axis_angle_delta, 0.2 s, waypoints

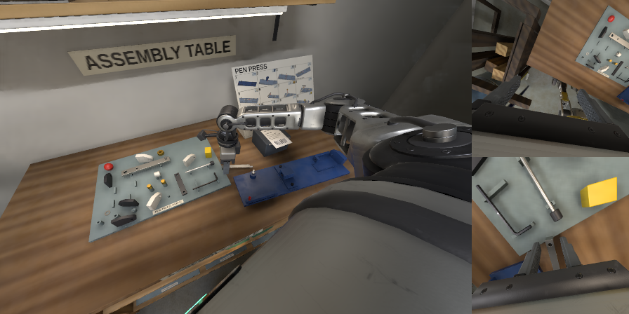R 423 -250 873, 1 11 -99, 85 -52 -5, 38. L 436 362 1250, 0 0 -100, 0 -100 0, 110. Base. Head -38 48. Camera 102 -49 1345, 53 -41 -74, -62 -79 0

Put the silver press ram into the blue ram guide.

right position: 0.0 0.0 0.0; rotation: 0.86 -0.51 0.04 0.4
left position: 0.0 0.0 0.0
base: 0.0 0.0 0.0
